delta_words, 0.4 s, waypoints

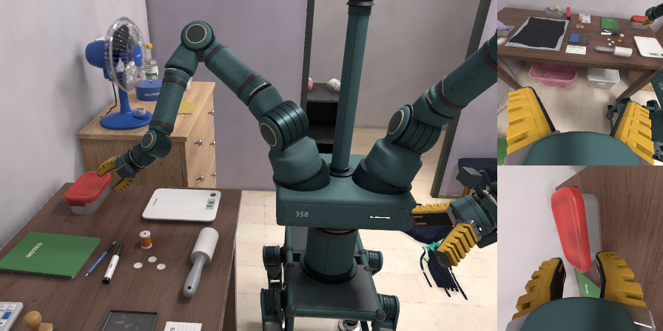R -416 589 1034, -79 62 5, 61 79 -4, 44. L 311 428 548, -84 54 1, 6 9 99, 87. Camera 691, 0 46 89, 100 -1 0

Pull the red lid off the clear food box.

R left 39 down 42 away 2 tipaway 0 close 2 L right 0 open 1
